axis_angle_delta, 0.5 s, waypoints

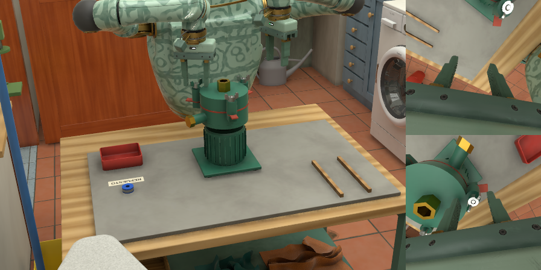R 449 -125 260, -1 0 -100, -42 -91 0, 48. L 451 115 299, -1 0 -100, -94 -33 1, 54. Base. Camera 1910 -436 836, -87 19 -45, 24 97 -4

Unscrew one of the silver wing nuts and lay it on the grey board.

right position: 0.0 0.1 -0.1; rotation: -0.01 0.00 -1.00 22.2; gripper: 0.3
left position: 0.0 0.0 0.0
base: 0.0 0.0 0.0
